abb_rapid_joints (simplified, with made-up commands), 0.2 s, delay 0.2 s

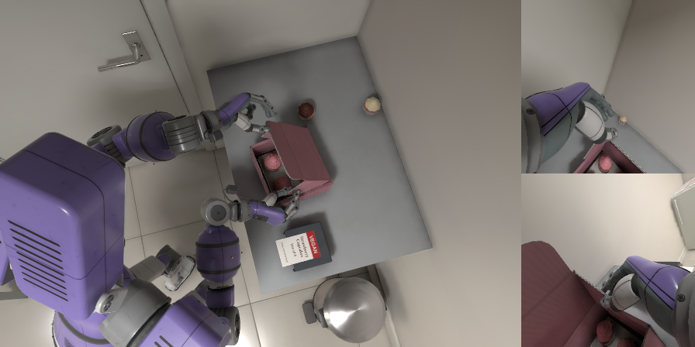R joints 19 8 -40 110 -65 -92 148, 462 -150 165, 93 -9 -37, -10 -100 1, 0, tips 16 37 124, 25 54 126, 6 52 124, -10 43 56. L joints 56 20 -37 123 14 -83 93, 527 -4 340, 38 -68 -62, -90 -43 -8, 22, tips 15 -28 124, 24 -66 125, 6 -65 125, -10 -40 66. Torso joints 499. Base. Camera 230 -224 1250, 20 16 -97, 63 -78 0
T_ROB_R: MoveAbsJ [19.3,7.6,-39.9,110.5,-64.9,-92.3,148.5], v10, fine, tool0;
T_ROB_R: g_MoveTo 0.4;
T_ROB_R: Set_thumb [15.6,37.5,124.3];
T_ROB_R: Set_index [25.5,53.6,126.2];
T_ROB_R: Set_middle [6.0,52.2,124.3];
T_ROB_R: Set_ring [-9.9,43.5,55.6];
T_ROB_L: MoveAbsJ [55.7,20.2,-36.9,123.5,14.0,-82.5,92.9], v10, fine, tool0;
T_ROB_L: g_MoveTo 21.9;
T_ROB_L: Set_thumb [15.0,-28.5,124.3];
T_ROB_L: Set_index [24.0,-65.8,125.1];
T_ROB_L: Set_middle [6.1,-64.9,125.4];
T_ROB_L: Set_ring [-9.8,-40.0,65.7];
Set_torso [499.4];
Set_base [0.0,0.0,0.0];

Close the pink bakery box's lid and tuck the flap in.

T_ROB_R: MoveAbsJ [19.4,7.7,-39.9,110.3,-64.4,-92.1,148.2], v10, fine, tool0;
T_ROB_R: Set_thumb [17.6,49.1,120.8];
T_ROB_R: Set_index [21.1,40.8,121.0];
T_ROB_R: Set_middle [5.9,50.9,123.8];
T_ROB_L: MoveAbsJ [65.5,11.8,-47.2,113.6,14.6,-89.9,86.8], v300, fine, tool0;
T_ROB_L: g_MoveTo 22.3;
T_ROB_L: Set_index [23.4,-65.9,124.9];
T_ROB_L: Set_middle [6.0,-65.1,125.5];
T_ROB_L: Set_ring [-9.8,-40.0,65.8];
Set_base [0.1,0.1,0.0];
